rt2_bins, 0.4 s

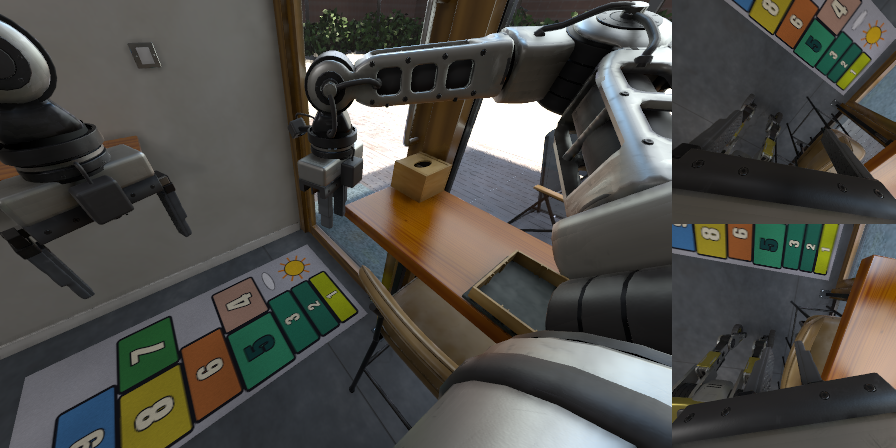R 400 -239 142, 0 0 -100, 39 -92 0, 30. L 431 41 182, 0 0 -100, 39 -92 0, 110. Base. Head -34 40. Camera 112 -48 412, 63 -43 -65, -56 -83 0

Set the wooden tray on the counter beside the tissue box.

0 128 128 128 128 128 128 185 128 128 128 128 128 128 0 55 127 131 128 128
